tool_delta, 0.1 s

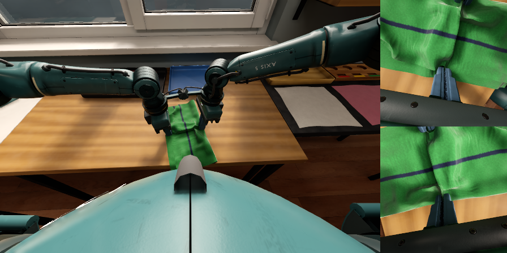R 44 412 330, -15 99 -5, -23 1 97, 3. L -79 412 302, 14 99 2, 23 -1 -97, 2. Base. Head 0 52. Camera 432, 0 78 62, 100 0 0

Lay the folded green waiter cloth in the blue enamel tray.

R502500484500500500498 L501500484500500500498
